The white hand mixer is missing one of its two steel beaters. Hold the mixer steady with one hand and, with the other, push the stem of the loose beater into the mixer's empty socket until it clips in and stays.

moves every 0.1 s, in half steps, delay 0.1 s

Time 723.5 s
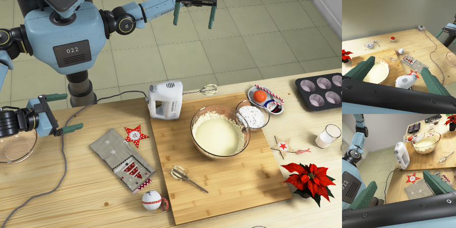C556 R433718400573543553553515416110e345744402 L528679465487551415404516524110e535712556

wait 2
L502502500500498502500
L508506499500498504500
L514510497499496508500
L518512495501494510500
L521516494501494514500
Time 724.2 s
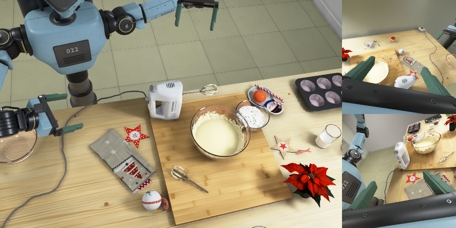C556 R433718400573544553553515416110e345744402 L531681464487550415403511521110e536714555

L525520492501492516500e504516498
L529524488501490518500e504518498
L531528486502490522500e504522498
L531536484502490524500e506526494
L534538480502488526500
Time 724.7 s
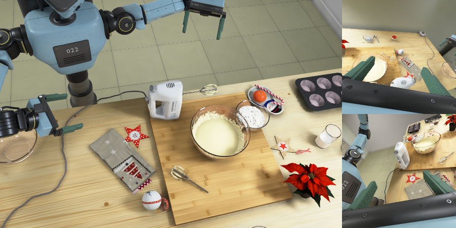C556 R433718400573544553552515416110e346744402 L539689461484549414401491513110e537720555

L532542476504488528500
L530550470506488531500
Re500500498 L527554464506488531500e510534479
L523556460508488531500e508536475
Re498498500 L518558453508490531500e510534469
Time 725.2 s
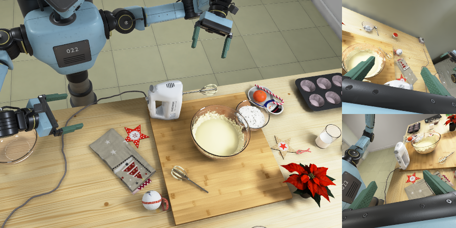C556 R433718400573544553553515416110e345743402 L547702453480547414407463501110e540729549

L510566447510490533500e511534465
L502564442512492533500e509532463
L495564437514492531500e507528456
L485566431514492529500e508520452
L475566426516494527500e506518446
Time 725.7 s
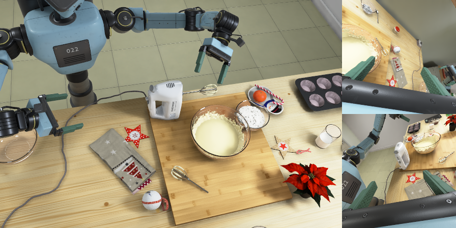C556 R433718400573544553553515416110e345743402 L547720436472550418423437488110e542737538

L469564426518494523500e504516440
L462562425518494521500e502508442
L453562426521496520500e500502442
L447558426521496516500e499496438
L445556428521494510500e497490438
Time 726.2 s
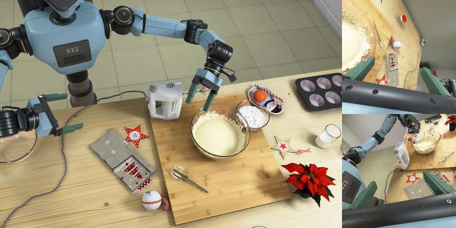C556 R433718401573544553552515416110e345743402 L536738415465558427438427472110e542739521

L445552434522494506500e495482437
L444550440522494504500e493476439
L448548444522492500500e490472443
L452544450520492496500e488468443
Re500498500 L459540455519490491500e484464445
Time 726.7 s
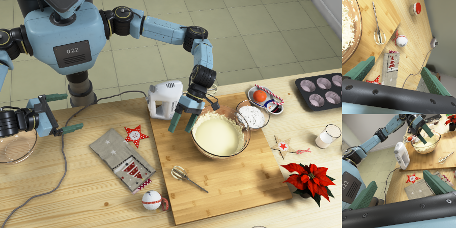C556 R433718400573544553552515416110e345744402 L521751398468571438442433454110e540732504

L469536462519488487500e482458448
L476532466517488485500e481456456
L486528471513486483500e481458460
L498522476511486483500e479452462
L507518481509486481500e478450470
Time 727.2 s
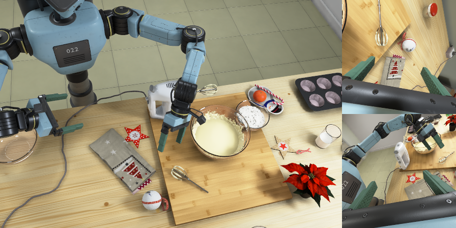C556 R433718400573544553553515416110e345743402 L516759389485583446440449438110e535721492

L515510483508484479500e476450470
L521504486506482478500e476452474
L529498490506484478500e476454478
L535492493504484478500e477456484
L537488493501484480500e477458488
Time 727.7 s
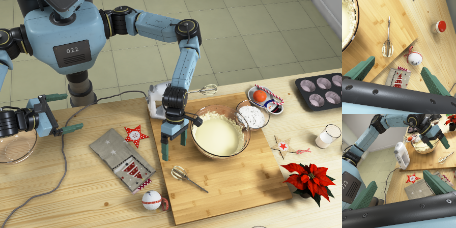C556 R433718400573544553553515416110e345743402 L522760385511586451443465426110e528708486

L536484495500486480500e479462490
L538482499498486480500e480464495
L538478499497486484500e482466497
L534478501499488486500e482470497
L532480500499490486500e484474497
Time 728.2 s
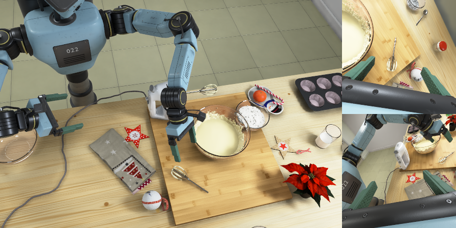C556 R433718400573544553553515416110e345743402 L532755385531582452448473419110e523698484

L526482502499492488500e486478499
L522482502497494492500e490482501
L516488501498494494500
L510492501498496496500
L506496500
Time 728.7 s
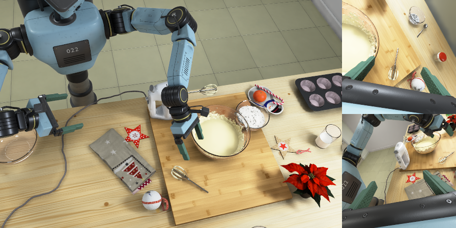C556 R433718400573544553553515416110e345743402 L537751385540579453450476417110e520694484

L502500500500500498500
L500500500
hold
hold
R508502507 L502504498500500500479
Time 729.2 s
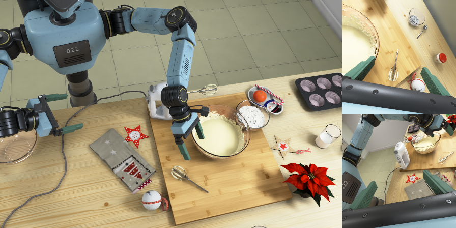C556 R433718400573544553553515416110e345743402 L537751385540579453450476417110e520694484

R515504515498502502500 L502508494500500500460
R524508526496504504500 L503514490500500500464e505518490
R533510537496506504495 L503518486500500500460e507526486
R547514548494508504500 L505524482500500500472e505532482
R556518556494510506500 L506530478500500500470e503536480
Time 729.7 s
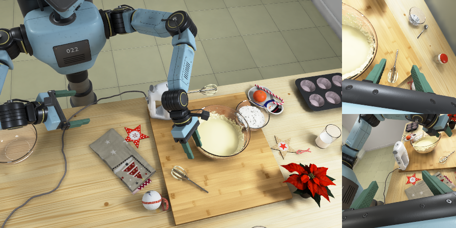C556 R441721409574547548548513413105e347744402 L539755382541579453450476417047e521699481

R562520561494510506500 L506534476
R563520563492510505500 L508534477
R563522563492510505500 L508536479
R566522561492510505500 L505538480
R566524559492510505500 L505538480
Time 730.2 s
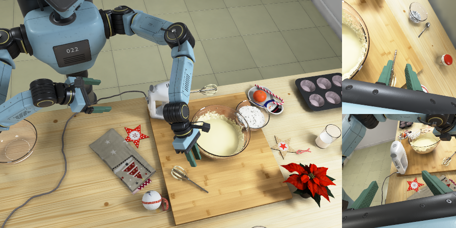C556 R459727426575555537539509408105e357742402 L540765376541579454450476416030e520707475

R566526559492512505500 L505538482e497536484
R566528557492512505500 L505538484e499540486
R566530553492510505500 L507540488500498500500
R567534549492510505500 L505538488
R563534543494510506500 L503538490
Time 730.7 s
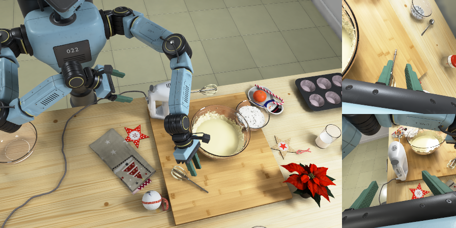C556 R477735441575561525529504404105e374737404 L542776372541579454451477416030e518716470

R554532534494508504500 L500532494
R542528523494508504500 L502526498
R529520516 L500520498
R519512509498502502500 L500512498
R510506503
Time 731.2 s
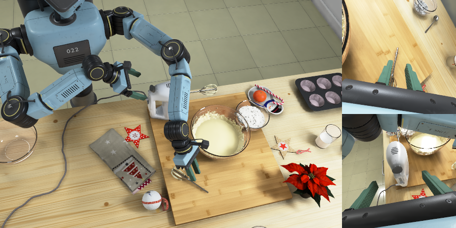C556 R488741447574564519524500403105e385736408 L542782371541579454451476416030e517720468

hold
hold
L500508500500500500485
L500516500
R500502500 L502526500500498500500
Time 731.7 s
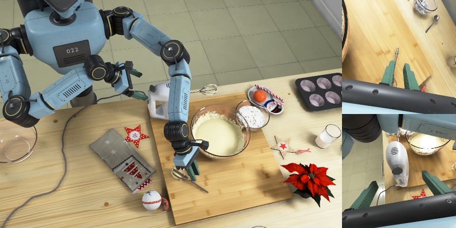C556 R488742447574565518524500403105e385736408 L542784371541579454451477416015e517721468

L502534498
R500500500 L500536496
L498534496
L498526498
L498522498
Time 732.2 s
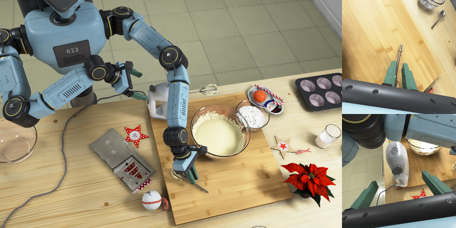C556 R488742447574565518524500403105e385736408 L543793371541579455452477416015e516726466

L498518496
L498516496
L498512498
L500508498
hold
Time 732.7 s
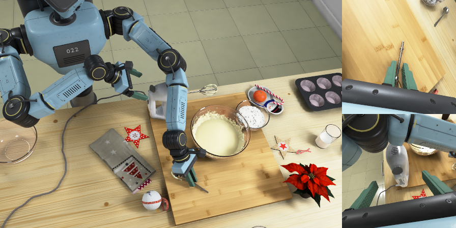C556 R488742448574565518524500403105e385736408 L542796370542579454452477416015e515728465

L500508498500498502500
hold
hold
L498506498
L500504498500502500485
hold
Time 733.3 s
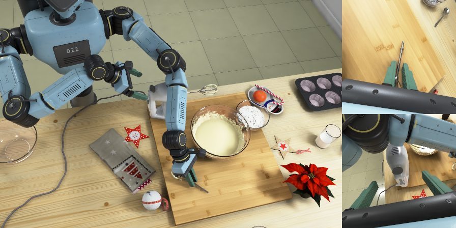C556 R488742448574565518524500403105e385736408 L542796370542579455452477415015e515728465

hold
hold
L500500500
L500492502
L500478502500502500500
L500460504502510500500
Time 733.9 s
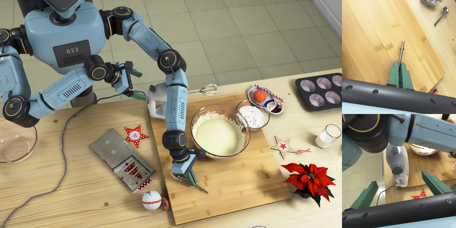C556 R488742447574565518524500403105e385736408 L542795370542579454452476416005e515727466

L500446506506520498500
L503428510508530497500
R502502500 L501416516508540495500e531452540
R508508503500502500500 L502412524511550493500e534454549
R516514505 L502412532511558491500e536460553
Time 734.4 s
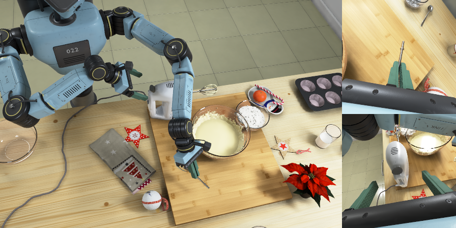C556 R488742447574564518524500403105e385736408 L542777373531580449430483430005e523716475

R525522508 L505414540509562491500
R533530511500500500495 L507418547507562490500
R539536511500502500500 L510424557505562488500
R543538513500502500495 L511430563501564488500
R543538513 L513440571499564488500
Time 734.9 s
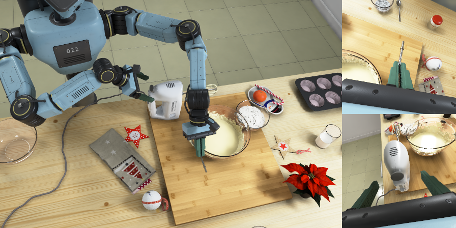C556 R497750450574565517522501403095e392740412 L544754386508581443402496479005e533711493

R539534511 L514446577495562486500
R530528506498502498500 L516454581493562485500
R522520506 L516460585491562485500
R514512503 L515466587487562485500
R510508503 L517474592485560487500
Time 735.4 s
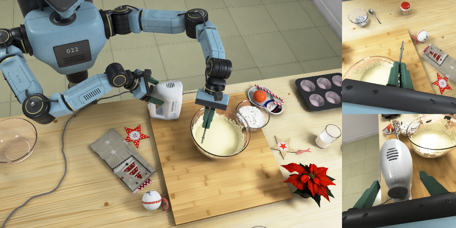C556 R506757452575564516522500402095e398743416 L548740408485578439407510537005e540715514

L515482593483560487500
R502500500502500500460 L515486595479558484500
R500500498502500500460 L515492595477558484500
R500500500500500500460 L515498595475556486500
R500500500500500500460 L513506593473554488500
